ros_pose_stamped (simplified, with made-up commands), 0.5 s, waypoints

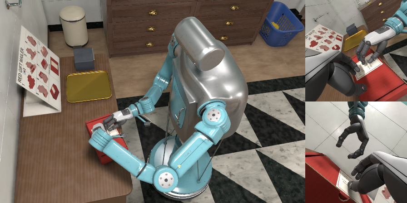R 490 36 89, 68 18 -71, 68 18 71, 15, tips 16 33 124, 21 64 125, 4 63 125. L 516 115 135, -16 -5 -99, -28 96 0, 36, tips 15 -22 125, 21 -72 126, 4 -74 126. Base. Camera 534 763 1234, -20 -59 -78, -97 22 8
right_pose: {position: {x: 0.4900, y: 0.0364, z: 0.0894}, orientation: {x: 0.565, y: 0.731, z: 0.302, w: 0.235}}
right_gripper: {position: 0.0150}
right_thumb: {thumb_x: 0.0155, thumb_y: 0.0333, thumb_z: 0.1240}
right_index: {index_x: 0.0207, index_y: 0.0636, index_z: 0.1253}
right_middle: {middle_x: 0.0036, middle_y: 0.0631, middle_z: 0.1249}
left_pose: {position: {x: 0.5160, y: 0.1150, z: 0.1354}, orientation: {x: 0.141, y: -0.986, z: 0.012, w: 0.085}}
left_gripper: {position: 0.0364}
left_thumb: {thumb_x: 0.0150, thumb_y: -0.0216, thumb_z: 0.1245}
left_index: {index_x: 0.0212, index_y: -0.0723, index_z: 0.1256}
left_middle: {middle_x: 0.0042, middle_y: -0.0738, middle_z: 0.1262}
base: {forward: 0.0000, left: 0.0000, turn_left: 0.000}

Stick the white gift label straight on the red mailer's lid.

right_pose: {position: {x: 0.5345, y: 0.0467, z: 0.0878}, orientation: {x: 0.566, y: 0.731, z: 0.302, w: 0.234}}
right_gripper: {position: 0.0228}
right_thumb: {thumb_x: 0.0143, thumb_y: 0.0252, thumb_z: 0.1251}
right_index: {index_x: 0.0207, index_y: 0.0634, index_z: 0.1250}
left_pose: {position: {x: 0.4833, y: 0.1945, z: 0.1526}, orientation: {x: 0.140, y: -0.986, z: 0.011, w: 0.088}}
left_gripper: {position: 0.0356}
left_thumb: {thumb_x: 0.0149, thumb_y: -0.0218, thumb_z: 0.1245}
left_index: {index_x: 0.0211, index_y: -0.0725, index_z: 0.1257}
left_middle: {middle_x: 0.0043, middle_y: -0.0721, middle_z: 0.1253}
